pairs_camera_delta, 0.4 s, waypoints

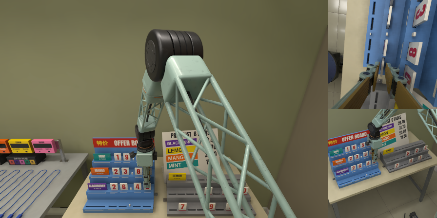R -98 432 880, 0 94 35, 0 -35 94, 18. Base. Camera 857, 0 -94 -34

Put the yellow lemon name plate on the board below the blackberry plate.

position x=+20 y=-70 z=-18 rotation rx=-0.3 ry=-0.2 rz=+0.1 | base forward=+0 left=+0 turn_left=+0.0
